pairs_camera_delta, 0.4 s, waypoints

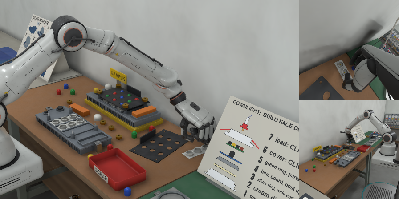R 190 172 1742, 1 91 41, 92 15 -36, 21, tips 24 37 155, 24 96 157, 9 62 106, -14 57 94, -30 55 85. Base. Camera 909, 1 -91 -41

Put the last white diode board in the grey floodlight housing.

position x=-1 y=+31 z=+12 grip=+1 thumb thumb_x=+0 thumb_y=+2 thumb_z=+0 index index_x=+0 index_y=-1 index_z=+0 middle middle_x=+0 middle_y=+0 middle_z=+0 ring ring_x=+0 ring_y=+1 ring_z=-1 little little_x=+1 little_y=+0 little_z=-1 | base forward=+0 left=+0 turn_left=+0.0
